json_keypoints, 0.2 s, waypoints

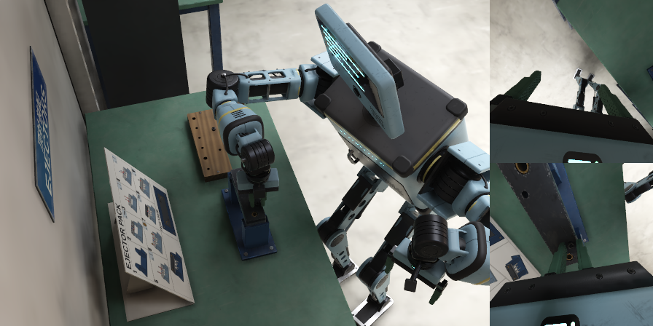R 471 -100 167, 0 0 -100, -85 53 0, 19. L 387 372 278, -1 0 -100, 17 -99 0, 110. Base. Camera 1078 646 1510, -38 -51 -77, -79 62 -1
{"right": {"points": [470.7, -99.5, 286.8, 487.3, -109.9, 166.8, 454.2, -89.1, 166.7]}, "left": {"points": [388.6, 371.9, 397.5, 398.4, 308.1, 277.2, 376.5, 436.3, 277.8]}, "base": [0.0, 0.0, 0.000]}

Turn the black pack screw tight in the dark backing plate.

{"right": {"points": [471.7, -99.9, 286.7, 487.6, -110.1, 166.6, 454.3, -89.4, 166.8]}, "left": {"points": [388.7, 371.7, 397.5, 398.4, 307.9, 277.2, 376.5, 436.0, 277.8]}}
